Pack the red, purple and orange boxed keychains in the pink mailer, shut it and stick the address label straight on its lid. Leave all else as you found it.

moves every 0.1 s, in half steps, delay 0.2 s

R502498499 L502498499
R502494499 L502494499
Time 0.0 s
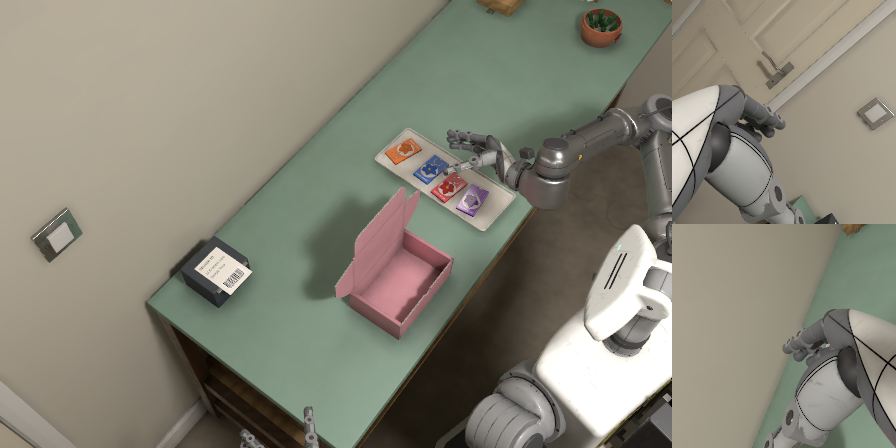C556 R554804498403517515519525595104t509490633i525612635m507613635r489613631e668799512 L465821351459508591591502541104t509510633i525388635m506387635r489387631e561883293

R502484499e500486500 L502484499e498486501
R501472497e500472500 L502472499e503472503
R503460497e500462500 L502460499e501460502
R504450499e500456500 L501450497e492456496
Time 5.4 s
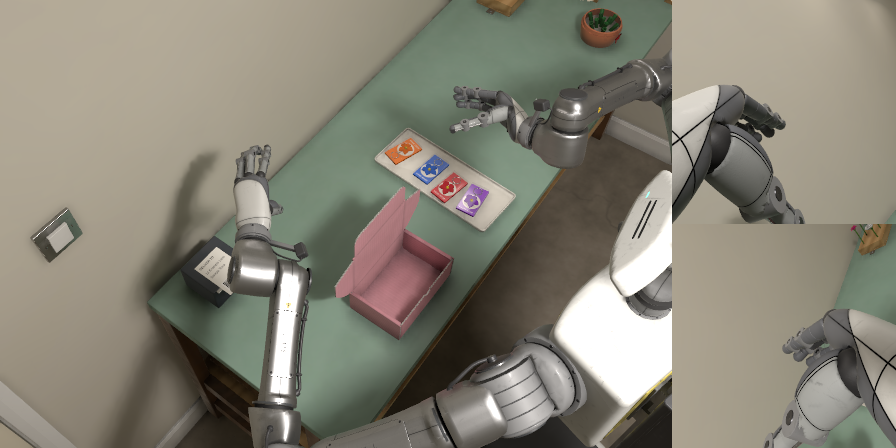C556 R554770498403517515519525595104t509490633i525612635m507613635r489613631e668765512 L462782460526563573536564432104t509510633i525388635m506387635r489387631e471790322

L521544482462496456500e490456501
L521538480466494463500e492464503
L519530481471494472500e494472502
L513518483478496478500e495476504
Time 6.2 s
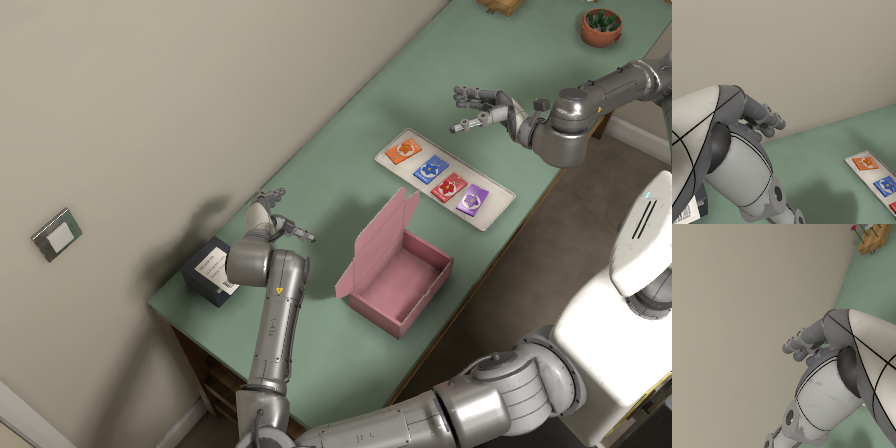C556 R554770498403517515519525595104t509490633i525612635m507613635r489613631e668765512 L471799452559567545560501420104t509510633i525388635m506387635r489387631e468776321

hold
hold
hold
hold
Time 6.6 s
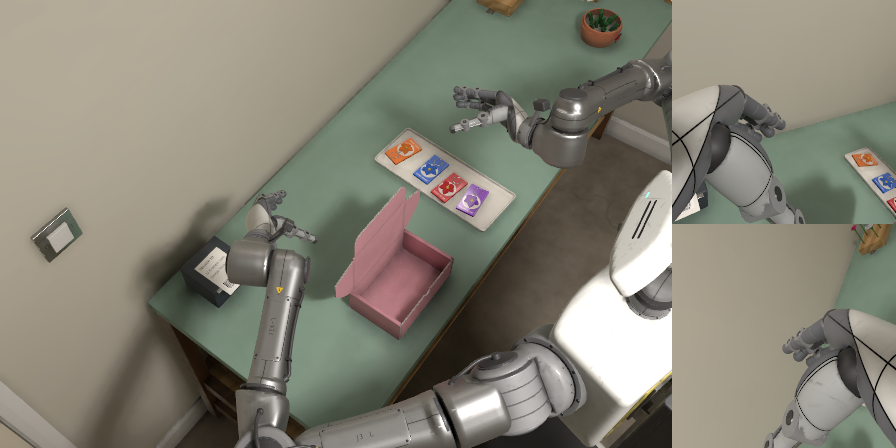C556 R554770498403517515519525595104t509490633i525612635m507613635r489613631e668765512 L471799452560567545560500420104t509510633i525388635m506387635r489387631e468775321

L504496499
hold
L503496497
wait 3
B497498505
B488492518
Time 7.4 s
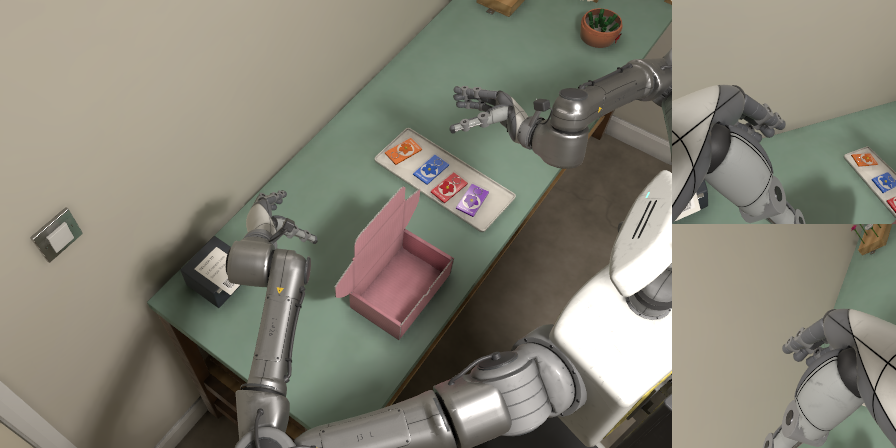C556 R554770498403517515519525595104t509490633i525612635m507613635r489613631e668765512 L471799452559567545560500420104t509510633i525388635m506387635r489387631e468775320

R505498496 B476483535
B466475549
B460471557
B458470560
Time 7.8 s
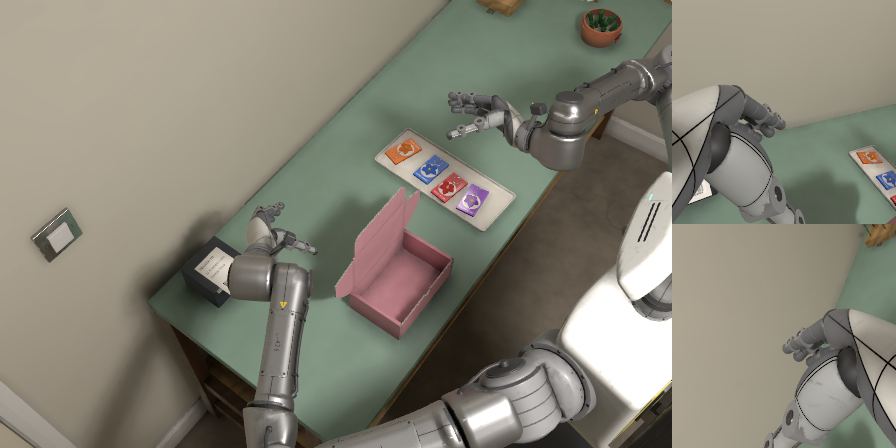C556 R552771490402518507512525596104t509490633i525612635m507613635r489613631e665765512 L472799438556567549566499425104t509510633i525388635m506387635r489387631e484775302

L501500504 B462472555
B470478544
B482486528
B493495512
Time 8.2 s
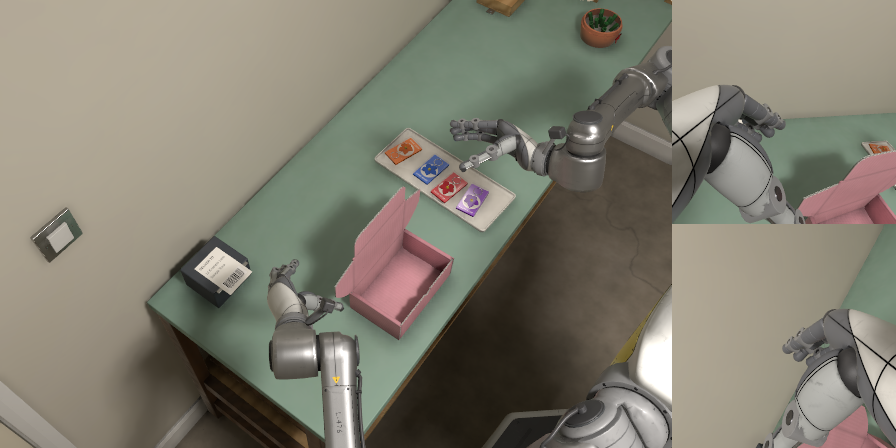C556 R554770470402517491495525597104t509490633i525612635m507613635r489613631e659765512 L484798405547567558578500437104t509510633i525388635m506387635r489387631e515775276

hold
hold
hold
hold
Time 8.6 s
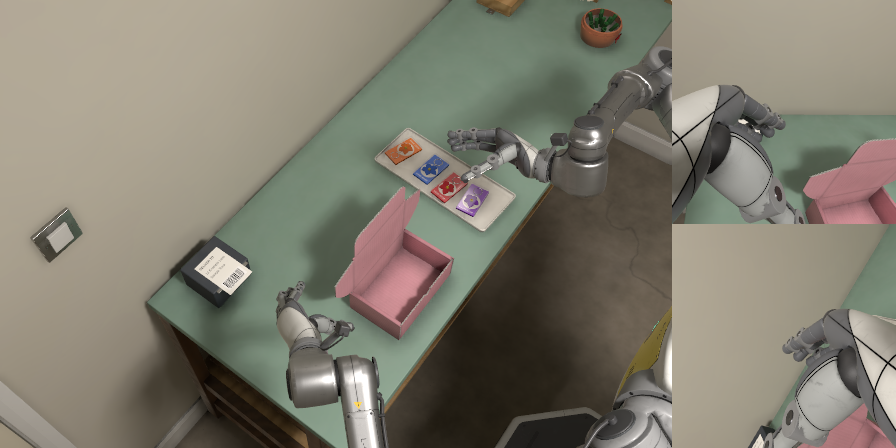C556 R552771468402517487492525596104t509490633i525612635m507613635r489613631e658765512 L485799401545567559580500440104t509510633i525388635m506387635r489387631e519775273

hold
L503498501
hold
hold
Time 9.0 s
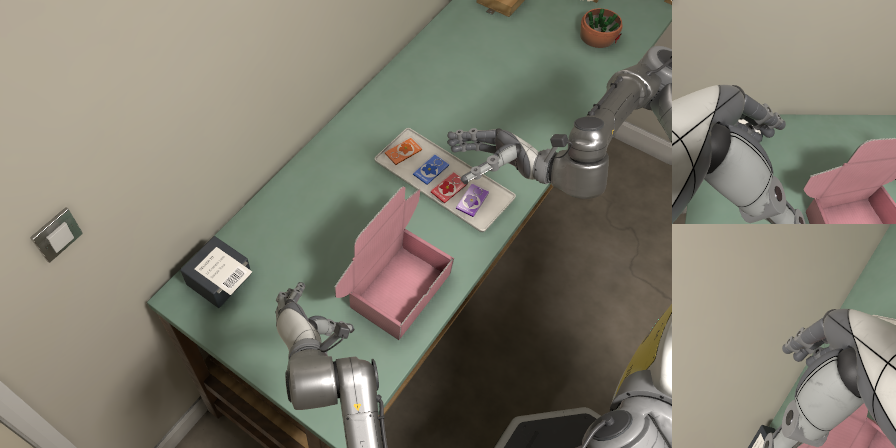C556 R553770467402517487492525597104t509490633i525612635m507613635r489613631e658765512 L486798400545567559580500440104t509510633i525388635m506387635r489387631e519775273

hold
hold
R506500498497500499500
R504508494495498498500
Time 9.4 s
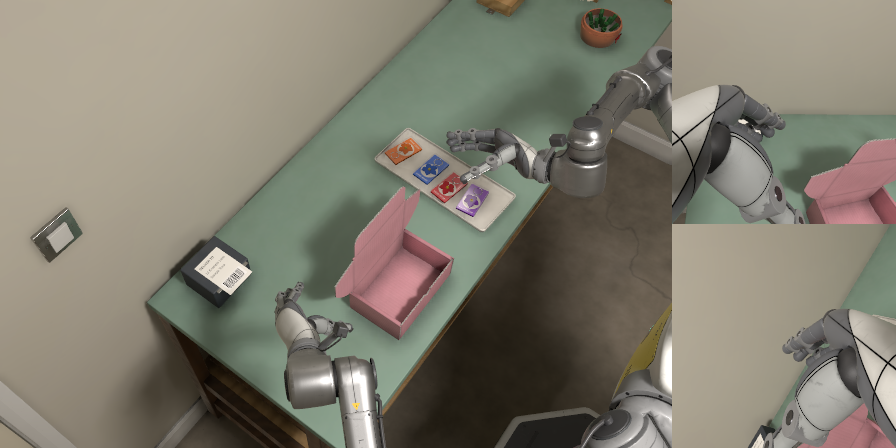C556 R553770467402517487492525597104t509490633i525612635m507613635r489613631e658765512 L485799400545567559580500440104t509510633i525388635m506387635r489387631e519775273

R503516490490494495500
R505524483482492491500e506504500
R509530478477492489500e507504502
R512534473473490488500e511504501
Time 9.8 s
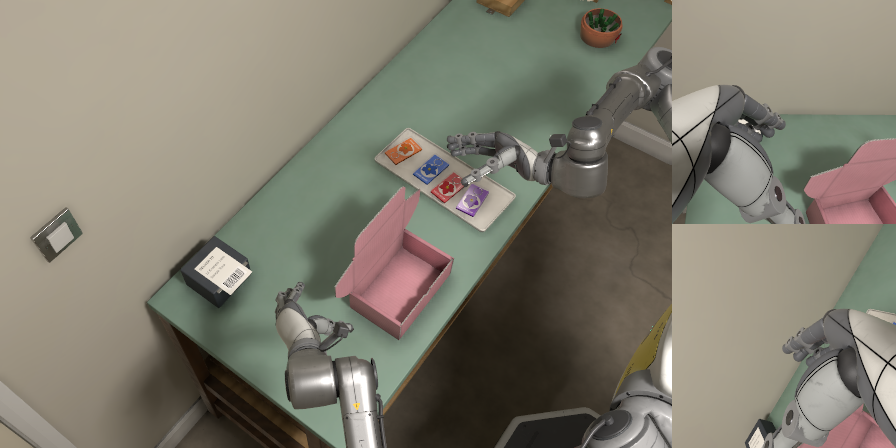C556 R553773466403519484490531595104t509490633i525612635m507613635r489613631e659766512 L485799400545567559580500440104t509510633i525388635m506387635r489387631e519775273

R515538465466488486500e516508503
R519540457458488483500e513512502
R522538452451488481500e513514500
R524532447445488481500e520512502
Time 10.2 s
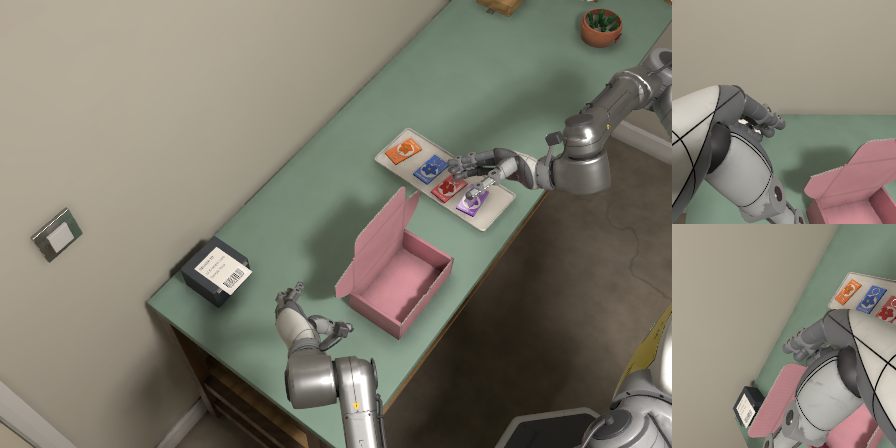C556 R555780459406523473488550586104t509490633i525612635m507613635r489613631e660767512 L485799400545567559580500440104t509510633i525388635m506387635r489387631e519775273

R528524441438490479500e520514502
R532510438431492477500e519514500
R533496436424496477500e519514500
R530480441418500478500e523512498
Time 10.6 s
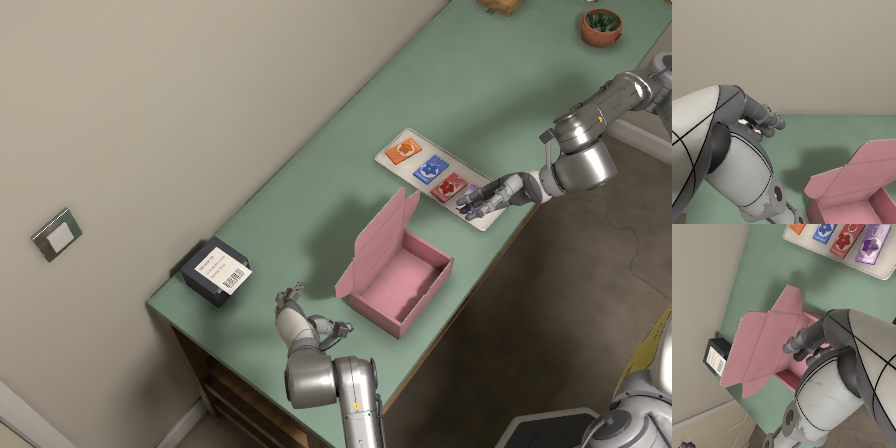C556 R561788445413520456494586551104t509490633i525612635m506613635r489613631e664770512 L485799400545567559580500440104t509510633i525388635m506387635r489387631e519775273

R524464447412504478500e528516501
R518446460407508477500e530518500
R509432476402512475500e527520497
R497420497400518473500e527520497
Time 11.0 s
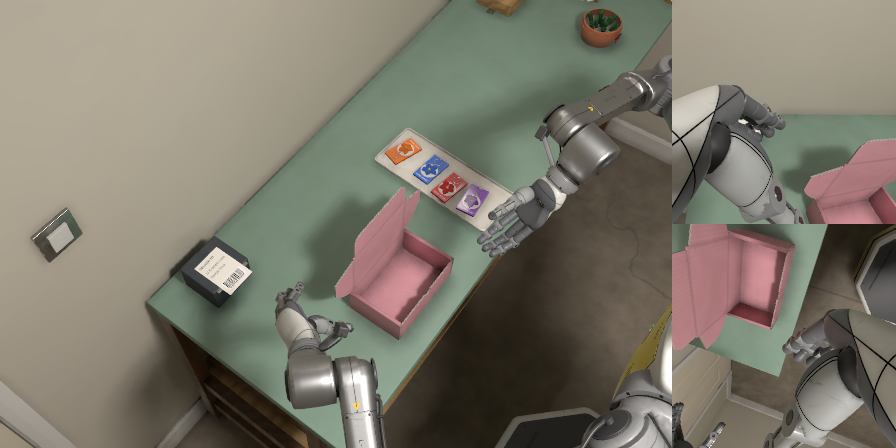C556 R566782433413504450511599490104t509490633i525612635m506613635r489613631e669772512 L485799400545567559580500440104t509510633i525388635m506387635r489387631e519775273

R486414520397524472500e527524497
R474414547395530471500e524528496
R464418574395534471500e528528497
R458432599394538469500e523526494
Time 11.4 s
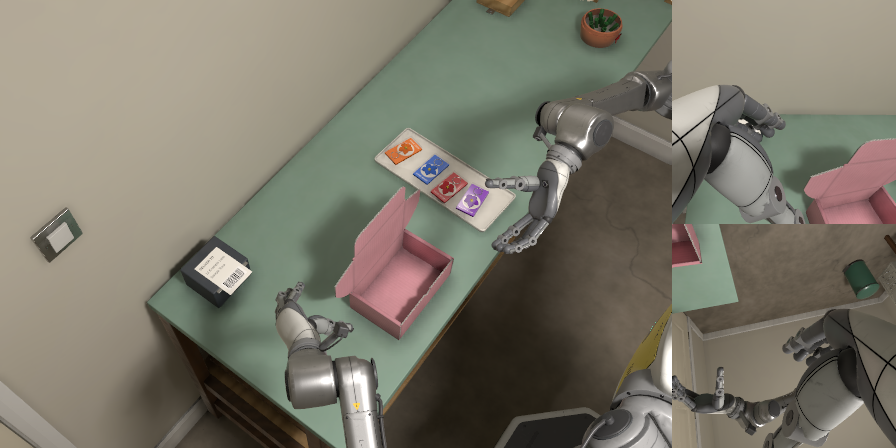C556 R564764435405492468521560423104t509490633i525612635m506613635r489613631e675775512 L485799400545567559580500440104t509510633i525388635m506387635r489387631e519775273

R456452623396542468500e528526495
R455474640398544468500e523526494
R459498652399544465500e523526494
R466524658401546464500e523522494
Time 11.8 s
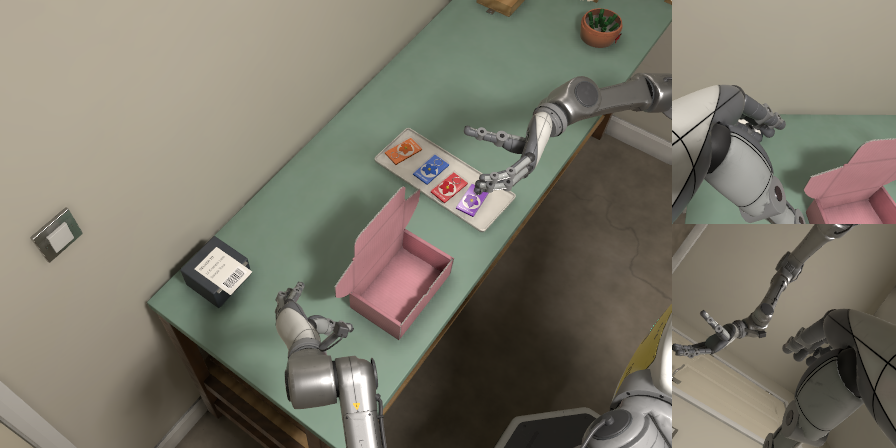C556 R554752460400506500499483402104t509490633i525612635m506613635r489613631e681777511 L485799400545567559580500440104t509510633i525388635m506387635r489387631e519775273

R477550660405546463500e521522495
R490574649410546461500
R502588641410546461500
R513602624415544462500e519518493
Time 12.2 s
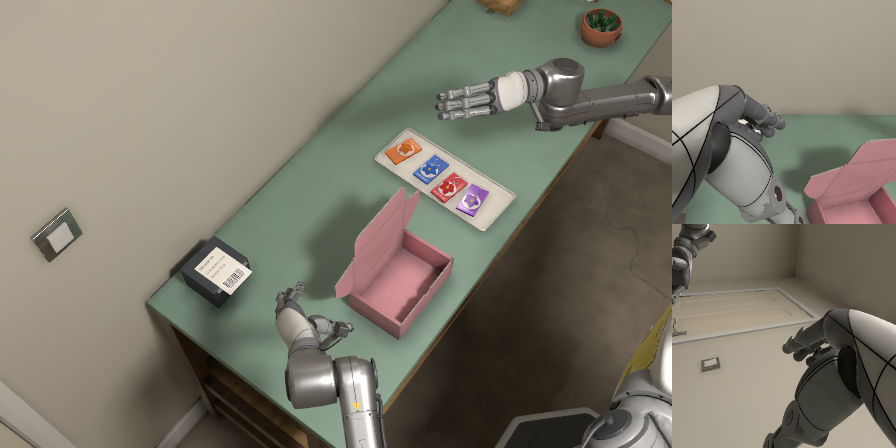C556 R547761495410541514458428444104t509490633i525612635m506613635r489613631e687780510 L485799400545567559580500440104t509510633i525388635m506387635r489387631e519775273

R525608608421542462500e519518493
R534612586426538462500e515514495
R541608568431534465500e515510495
R546604552436532467500e513508495
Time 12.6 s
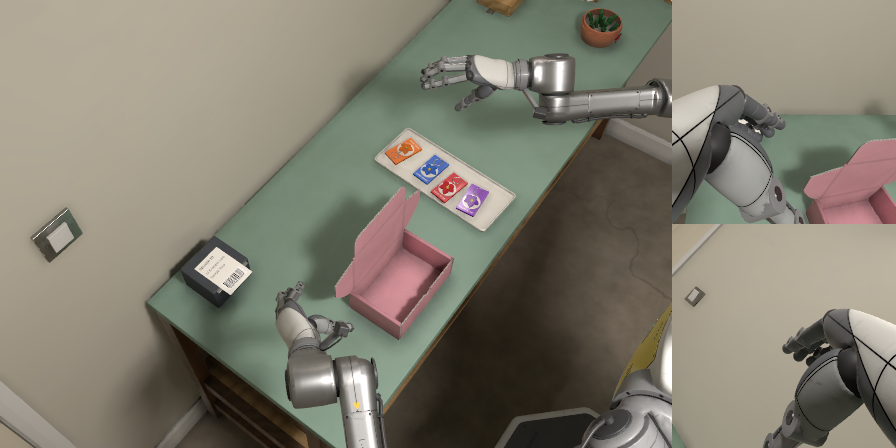C556 R551785520430571502429430510104t509490633i525612635m506613635r489613631e692782509 L485799400545567559580500440104t509510633i525388635m506387635r489387631e519775273

R547598537441530470500e511506496
R546586522448526472500e508506497
R543572513455520475500e506504498
R540562505461516478500e504502499
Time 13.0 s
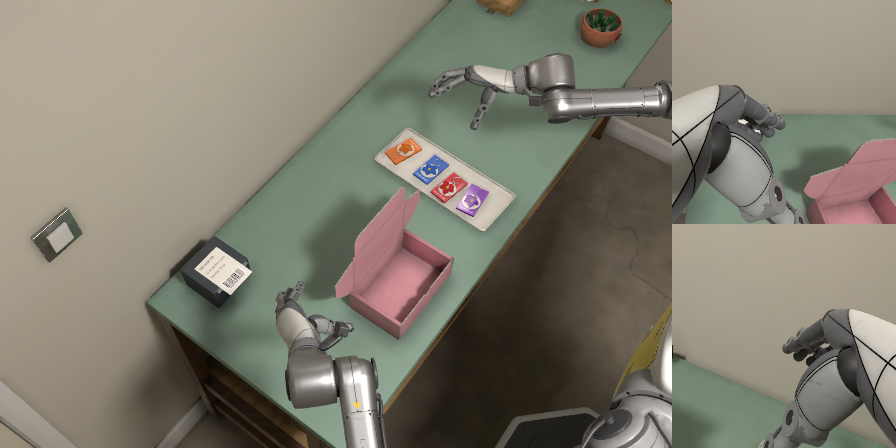C556 R561808529446581478424464554104t509490633i525612635m506613635r489613631e696783508 L486798400545567559580500440104t509510633i525388635m506387635r489387631e519775273

R534550501466514480500e504502499
R528538497473512484500
R522526497481508488500
R516518497487506492500
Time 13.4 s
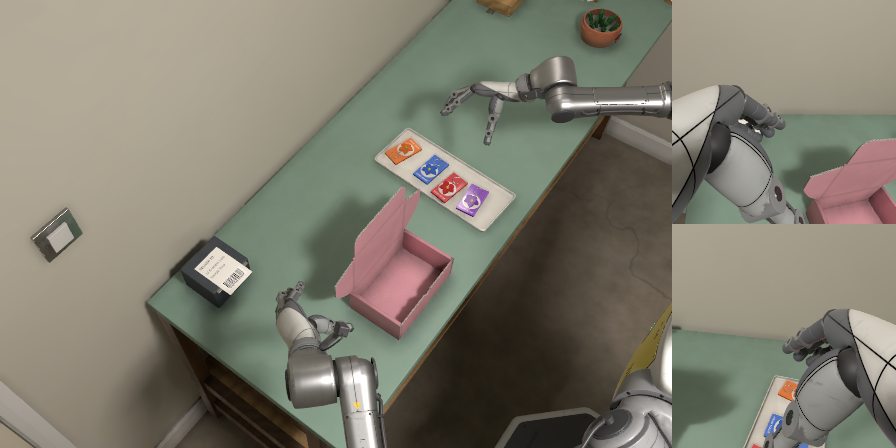C556 R570821530454579460428494570104t509490633i525612635m506613635r489613631e698783507 L486799400545567559580500440104t509510633i525388635m506387635r489387631e519775273

R510508499
hold
R502498499500500500500
R501498497
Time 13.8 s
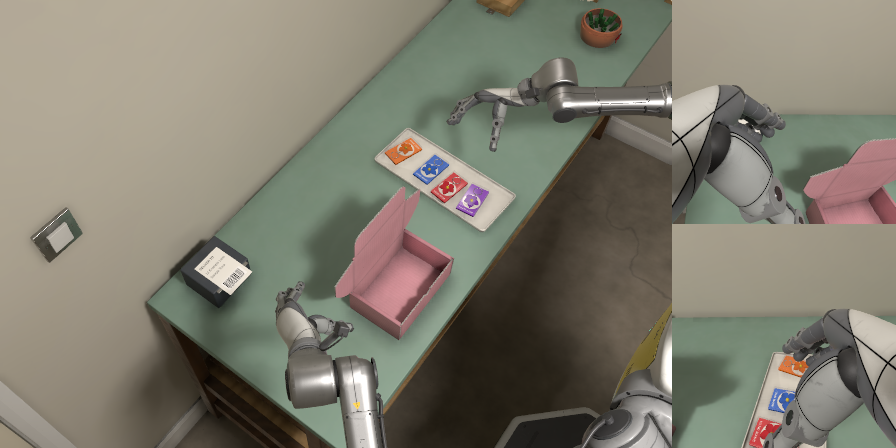C556 R572825529456578455431503572104t509490633i525612635m506613635r489613631e698783507 L485798400545567559580500440104t509510633i525388635m506387635r489387631e519775273

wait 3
R503498497
R503496497
hold
hold
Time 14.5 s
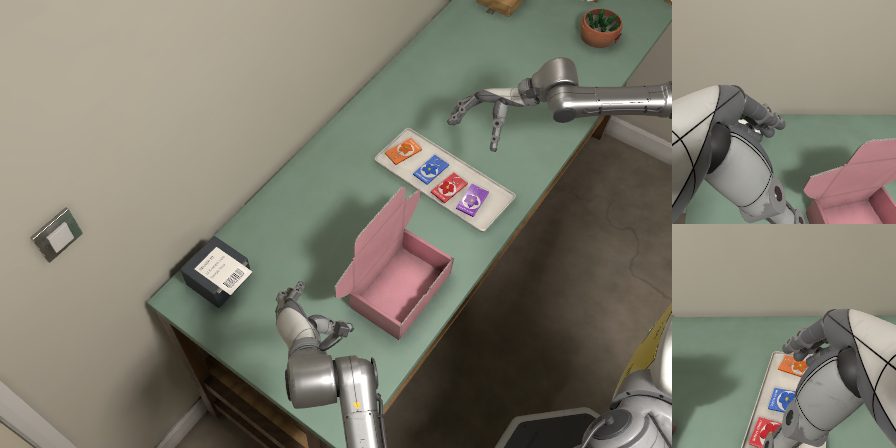C556 R573825529456578455431503572104t509490633i525612635m506613635r489613631e698782507 L485799400545567559580500440104t509510633i525388635m506387635r489387631e519775273

hold
Ri499500500m500498500
Ri497500500m499479498r499489501
Ri494500500m499453484r499455493
Ri493500500m500442458r500437468
Rm501458454r501446444
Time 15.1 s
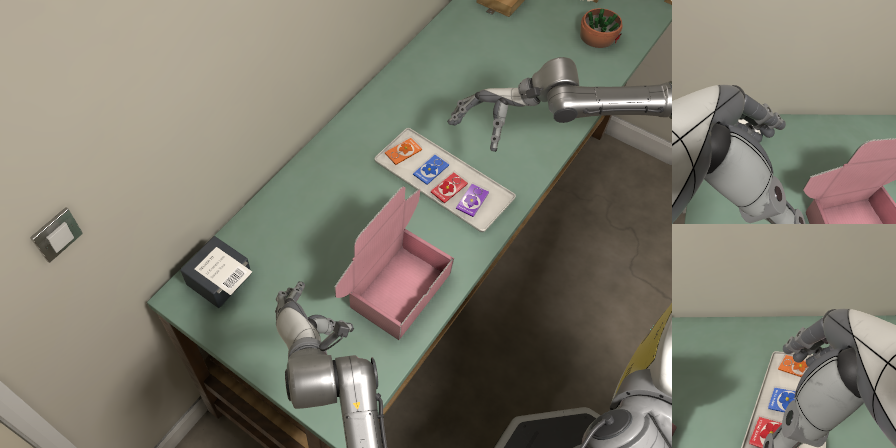C556 R573825529456578455431503572104t509490633i524612635m506607635r488611632e698782507 L485799400545567559580500440104t509510633i525388635m506387635r489387631e519775273

Rm501482467r502475450
Rr501495473
Rm500499493r500500492
Rt500502501i499499500m500500495r500501497
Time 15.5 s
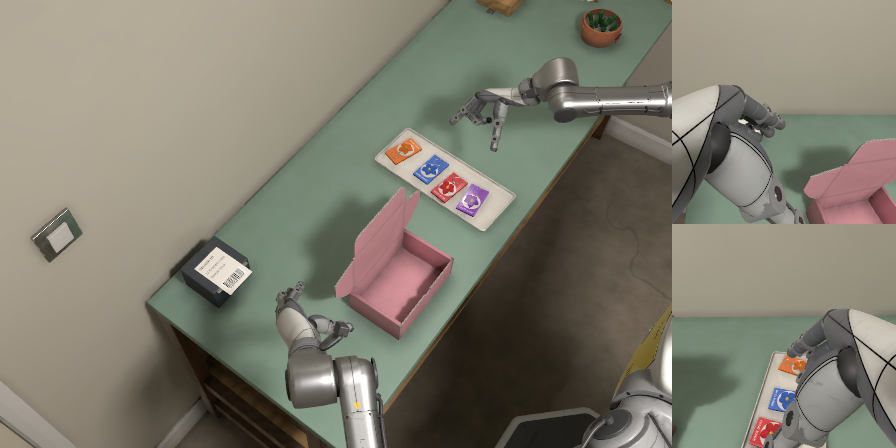C556 R573825529456578455431503572073t509490633i517611635m506547586r489543576e698782507 L486799400545567559580500440104t509510633i525388635m506387635r489387631e519775273

R502504499t501506501i499496501 L502506499t501496501i500504501m500504500r500504500
R504516499t501509501i499493501 L502518499t501493501i500507501m500507500r500507500
R504522499t502510500i500493499 L501524497t502490500i500510500m500510500r500510500
R503524501t501507500i500495499 L501524497t502490500i500510500m500511500r500510500
